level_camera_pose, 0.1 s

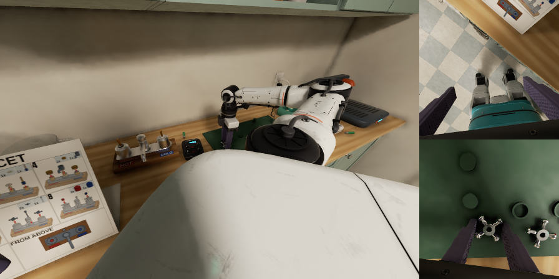R 84 473 544, 0 100 0, 26 0 -97, 49. L -231 172 -38, 0 100 0, 32 0 95, 128. Base. Head -71 39. Camera 496, 0 63 77, 100 0 0
R521618386500600500526500403049 L442543240500600500532500595128 B500500500 E500500

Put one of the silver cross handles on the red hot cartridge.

hold
